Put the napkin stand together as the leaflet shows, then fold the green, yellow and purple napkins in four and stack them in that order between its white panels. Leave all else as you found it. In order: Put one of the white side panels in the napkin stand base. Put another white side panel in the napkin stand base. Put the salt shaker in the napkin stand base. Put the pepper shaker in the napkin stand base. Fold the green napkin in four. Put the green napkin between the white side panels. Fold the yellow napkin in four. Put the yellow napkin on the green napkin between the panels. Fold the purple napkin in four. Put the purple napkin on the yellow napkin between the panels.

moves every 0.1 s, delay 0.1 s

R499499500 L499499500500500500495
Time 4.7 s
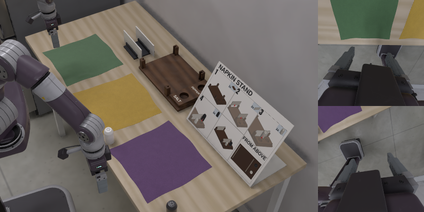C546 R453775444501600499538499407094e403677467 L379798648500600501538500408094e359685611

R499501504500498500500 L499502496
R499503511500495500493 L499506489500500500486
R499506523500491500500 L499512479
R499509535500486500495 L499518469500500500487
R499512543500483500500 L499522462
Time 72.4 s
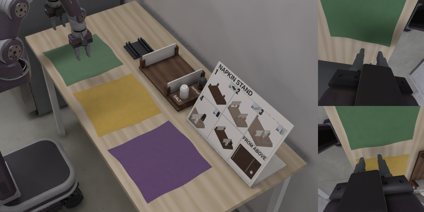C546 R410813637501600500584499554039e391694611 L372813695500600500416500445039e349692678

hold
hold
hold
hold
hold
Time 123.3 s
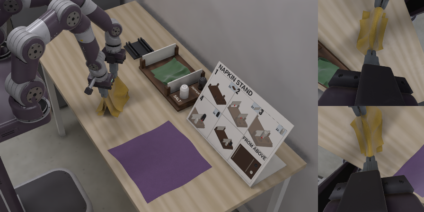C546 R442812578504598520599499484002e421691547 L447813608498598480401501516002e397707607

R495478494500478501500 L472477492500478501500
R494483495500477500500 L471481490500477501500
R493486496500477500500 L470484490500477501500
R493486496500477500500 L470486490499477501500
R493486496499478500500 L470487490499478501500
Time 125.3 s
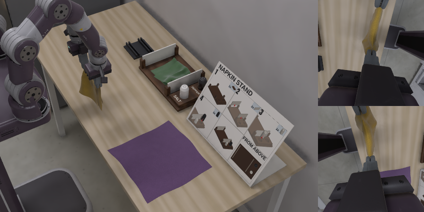C546 R438797574490598517585500552002e418682540 L421797600511598483415501448002e377685602

B531500501
B542500501
B550500501
B556500500
B561500501
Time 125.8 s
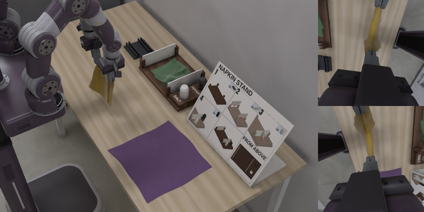C546 R453797583490598517585500552002e432682549 L436797610511598484415501448002e391685611

B562500501
B561500501
B559500501
B554501501
B547501500
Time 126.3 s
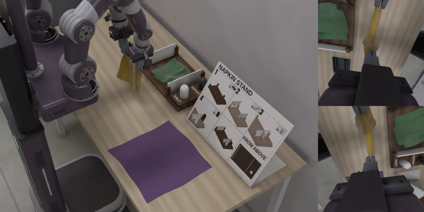C546 R483797603489598517585500552002e465682570 L467798629511598483415500447002e423685631

B537500500
B526500501
B515500501
hold
hold
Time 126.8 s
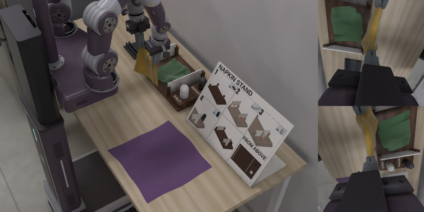C546 R496797611489598517585500553002e475681577 L479798637511598483415500447002e433685638

hold
hold
hold
hold
hold
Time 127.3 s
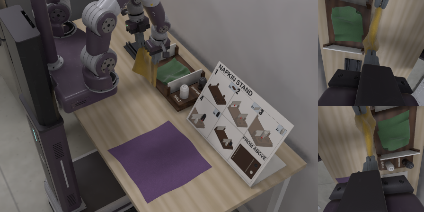C546 R495797611489598517585500553002e475682577 L479798637511598483415500447002e433685638

hold
hold
hold
hold
hold
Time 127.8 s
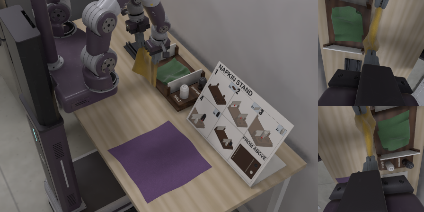C546 R495797611489598517585500553002e475682577 L479798637511598483415500447002e433685638

hold
hold
hold
hold
hold
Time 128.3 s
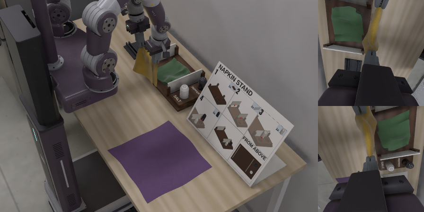C546 R495797611489598517585500553002e475682577 L479797637511598483415500447002e433685638

hold
hold
hold
hold
hold
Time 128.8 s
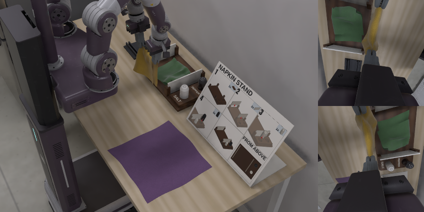C546 R495797611489598517585500553002e475682577 L479797637511598483415500447002e433685638

hold
hold
hold
hold
hold
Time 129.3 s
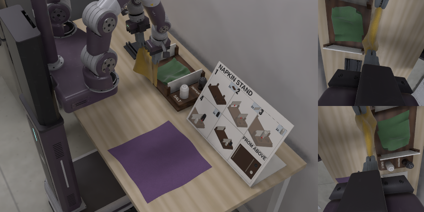C546 R495797611489598517585500553002e475682577 L479798637511598483415500447002e433685638

hold
hold
hold
hold
hold
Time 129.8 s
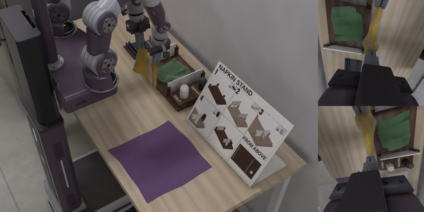C546 R495797611489598517585500553002e475682577 L479798637511598483415500447002e433685638

hold
hold
R504503503 L504503503
R509507506 L509507506
R516515510 L516516510
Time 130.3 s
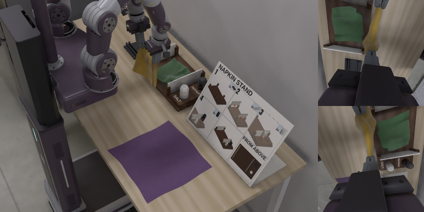C546 R496798612489598517585500553002e477684578 L480799638511598483415500447002e435687639

R521523514 L521523514
R524528516 L524528516
R526530516 L525530517
R527529517 L526529517
R527528518 L527528518
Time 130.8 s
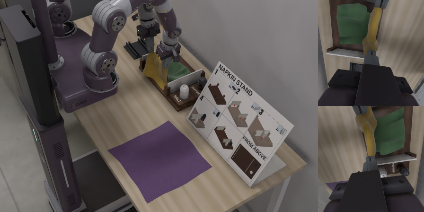C546 R508811619488598516585501553002e487695586 L491811645510598483415499448002e447698644

R527527518 L528527518
R528527518 L528527518
R529525518 L528525519
R528522519 L528522519
R527517518 L527518518
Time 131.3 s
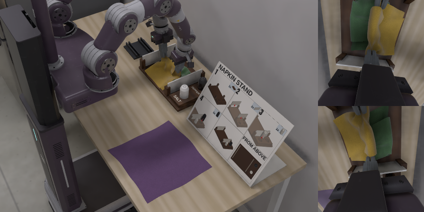C546 R525827629489598516585501553002e500717594 L508827656510598483415499448002e460720652

R526514517 L526514517
R520512514 L520512513
R514512509501500499500 L514511509
R507509505 L507509505
R502505501501500499522 L502506502500499499521
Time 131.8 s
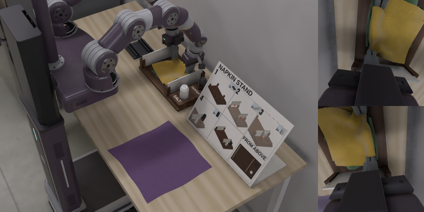C546 R536835637489598516585501553002e504729597 L519835663510598483415500447002e465732655

R501501500 L501502501
R500499500500500500500 L501498500
R500496501 L501495500
R500491501 L500491500
R499481500 L498481499
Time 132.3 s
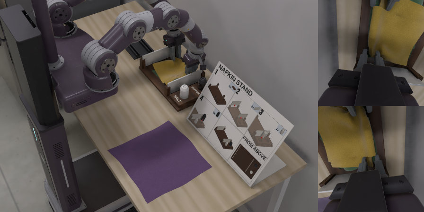C546 R536835637489598517585500553024e504729597 L520835663511598483415500447023e465732655

R497470497 L496471498
R492462491 L489463496
R487461484 L481461494501501500503
R484468474498500499500 L472467490502500501500
R483477465497499499506 L466476487502499503503
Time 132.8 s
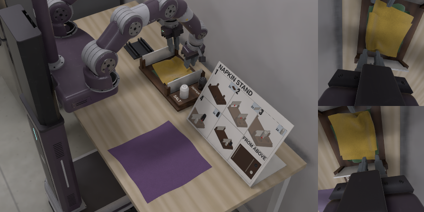C546 R533818632490598517585499553024e500710591 L515819661512598484415502447026e458713652

R485486457495498498500 L464487485503499504500
R487493452494498497505 L464494484505499505504
R488497450494498497500 L463497482506499505500
R488498450493499496504 L463498482505499505504
R488498451493499496500 L463498483505499505500
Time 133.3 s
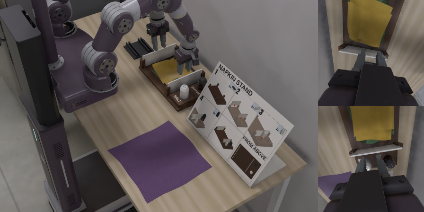C546 R526813609495599509583499555037e495698581 L496813653506600493416501445037e450701645

R488498454494498497500 L466498485505499504500
R490499465495499498500 L474498488504499503500
R494499478496499498500 L483499492503499503500
R497499489 L492499496
L497500499
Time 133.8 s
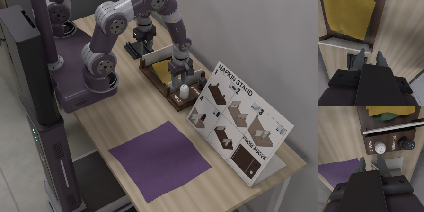C546 R521813590500600501582499557037e493694575 L482813647500600500417501443037e446696640

hold
hold
hold
B497496500
B492490500
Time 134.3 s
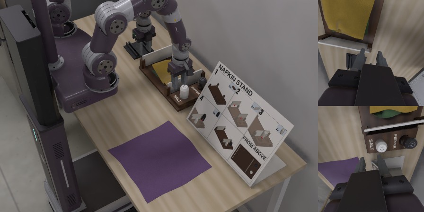C546 R521813590500600500582500557037e493694574 L482813647500600500417500444037e446696639

B486483500
B480476499
B475469499
B470463500
B466458500
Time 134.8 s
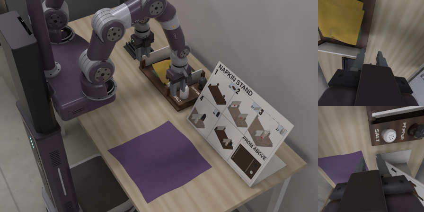C546 R519813577500600500582500557037e491694561 L480813634500600500417500444037e445696626

B462454499
B460451499
B457447499
B456446499
B456446499
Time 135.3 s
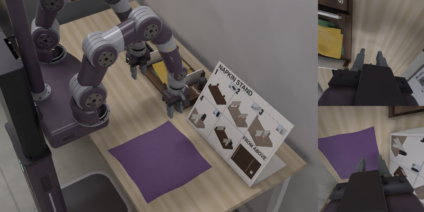C546 R516813544500600500583500556037e487694529 L477813601500600500417500444037e441696594

B456447499
B457448499
B459450499
B462453499
B466459499
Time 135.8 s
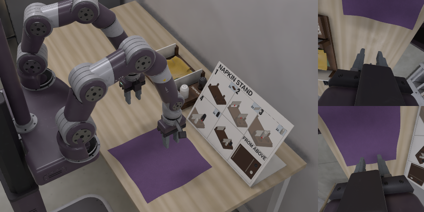C546 R511813503500600500583500556037e482694486 L472813561500600500417500444037e436696551

B470464500
B475469500
B480475499
B486482499
B492490500
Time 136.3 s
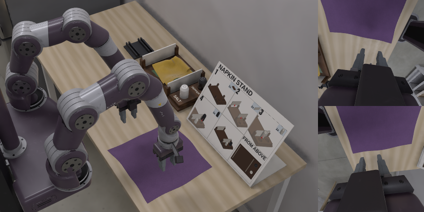C546 R508813483500600500583500556037e479694468 L469813540500600500417500444037e434696533

hold
hold
hold
hold
hold
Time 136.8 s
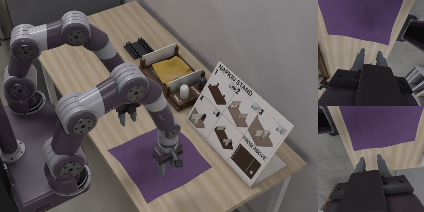C546 R508813480500600500583500556037e479694465 L469813537500600500417500444037e433696530

hold
hold
hold
R502506502 L502506502
R506514503 L505514503
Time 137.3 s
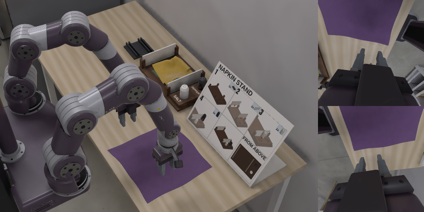C546 R508813480500600500583500556037e480695465 L469813537500600500417500444037e434697530

R512525505499500499500 L510525506501500501500
R517534508498500499500 L514534509502500501500
R518539509498500499500 L516539510502499501500
R517540508498499498500 L515540510
R512537506 L511538507
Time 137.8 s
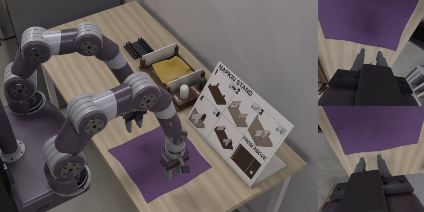C546 R516830483501600497583501556037e490712471 L477830541497600502417499444037e445714533

R507532504 L506532504501500499500
R503522502 L502522502
R500513500 L500513501
R499505500 L499505500
hold
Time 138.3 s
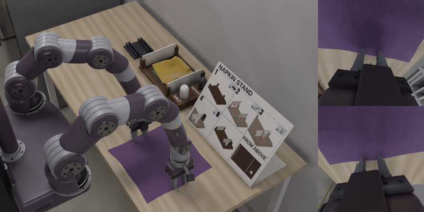C546 R519843485502600497582501557037e493723473 L479843543498600503417499444037e449725534

L499499500
hold
hold
R499500500 L499500500
R499501500 L499502500
R499502500 L499502500
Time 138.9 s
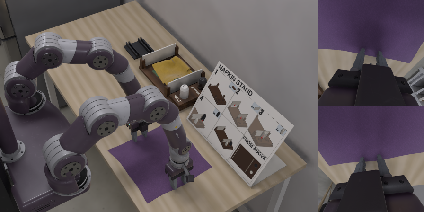C546 R519844485502600497582500557037e493723473 L479844543498600503417500444037e449725534

R499502499 L499502500
R499502499 L499502500
R499502500 L499502500
R499503500 L499503500
R499503500499500500490 L499502500500500501490
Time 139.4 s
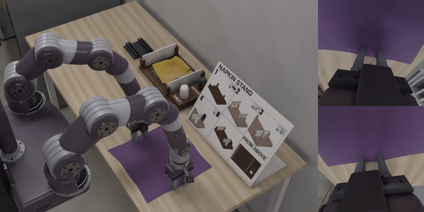C546 R520844485502600497582500557037e493724473 L479845543498600503417500444037e449726534

R498502500499500500490 L498502501500500501490
R498502500500500500490 L498503501500500501490
R497502501500500500490 L497503501500500500490
R497502501499500500491 L497502501500500500491
L497502502
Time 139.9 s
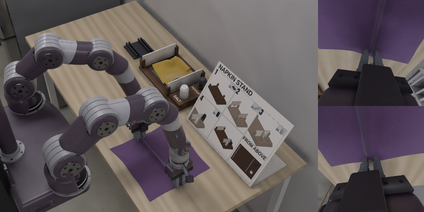C546 R519844486503600497583499556008e493724474 L479844543498600503417500444010e449726535

R498502501500500501495 L497503502500500500495
R497502501 L497502502500500500495
L497503501
L497503501
R498502500
hold
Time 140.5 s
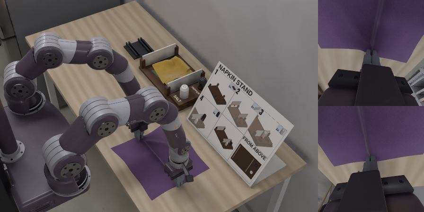C546 R519844486502600497583500556001e493724474 L479844544498600503418500443006e449725535

L498503501500500500490
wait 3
L498503500
hold
hold
R498495498 L497496498
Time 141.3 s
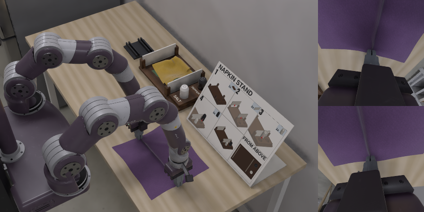C546 R519844486502600497583500556001e493724474 L479844544498600503418500443002e449725535

R498486497499499500500 L495487496501499501500
R498470494500498499500 L493472491501498501500
R496459492500497499500 L490460486500497500500
R496457491500495500500 L486457482500495500500
R497460491499492501500 L485461479500493501500
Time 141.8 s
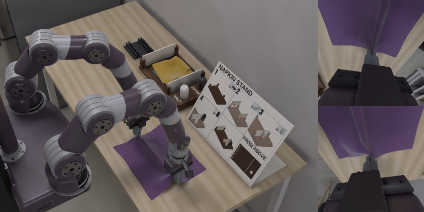C546 R518831484503600497580499560001e489709470 L476831539499600504420501440002e443710530

R499468492499490501500 L483469474499490501500
R500474492500488500500 L481475469499488501500
R499478492500487500500 L480478467499487501500
R498479492499486500500 L479479466499486501500
R498479493499486500500 L478480466499486501500
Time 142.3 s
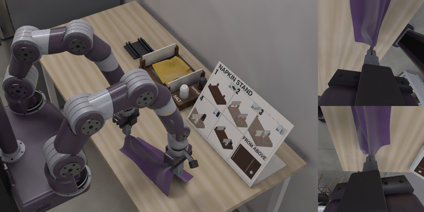C546 R518816479503600498566500575001e484698465 L466816524498600503434501425002e433697520

R499480493500486500500 L478480466500486501500
R499481493500487501500 L478480467499487501500
R500482494500488501500 L480482469499487501500
R500488496500490500500 L485488477499490500500
R500496500500493500500 L490496486499493500500
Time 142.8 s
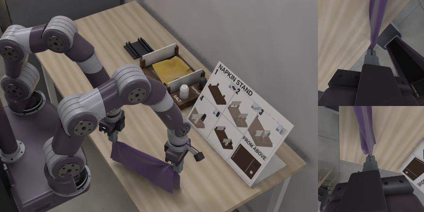C546 R517807476503600498548500588001e480692461 L456807508497600503452501412002e425689512

R502507507 L497508499499496501500
R505518513 L503518510
R509526520 L507526520
R511529525 L510530525
R511530528 L511531528
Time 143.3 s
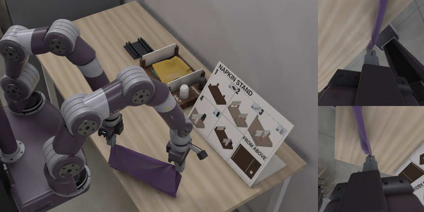C546 R521814482503600498542500591001e486700467 L457815510496600501458499409002e431696514

R511529529 L511529529
R511529529 L511529530
R511529529 L511529530
R512528529 L511528530
R512527530 L512527530
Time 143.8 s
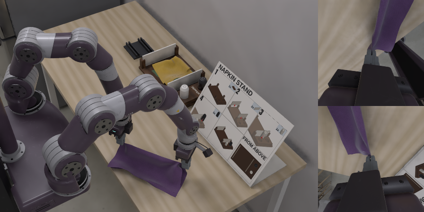C546 R527829496503600498542501591001e491715476 L463829524495600501458499409002e440707523

R512524530 L512524530
R512520530 L512520530
R512514529 L512515529
R511510527 L511511528
R508507520 L507507521
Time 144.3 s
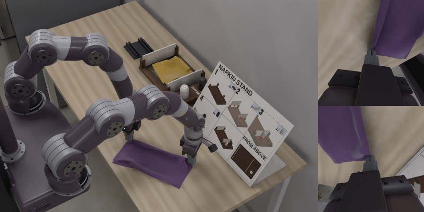C546 R534841512503600498542501591001e493734485 L470842540496600501458499409002e446720534

R505504513501499499522 L505504514501500499522
R503501507 L502501507
R502498503500500499500 L501498503
R501495501 L500495501
R499491500 L500491501
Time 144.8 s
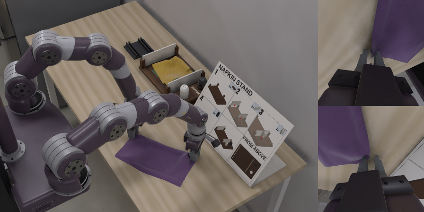C546 R537843519504600498542500591023e493740487 L473844547496600502458500409024e446723538

R496482499501503500500 L502483500500502500500
R493474497501506500500 L504474499499506500500
R487471492501513500500 L508471497499513500500
R480472488501520501500 L511473496498520499500
R475475486502525502500 L514477495498525499500
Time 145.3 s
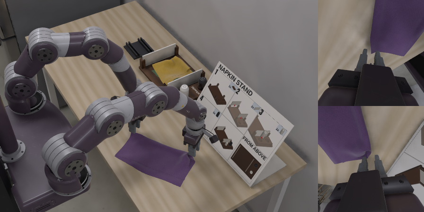C546 R533832517504600499554498584023e490725486 L476833546497600501446499416024e444714537

R473478484502528502500 L517479495497527499500
R472480483502529502500 L518480494497528499500
R472481484502528502500 L518481494497528499500
R471483486502528502500 L517483492498529499500
R470486487501529502506 L518486490498529499505
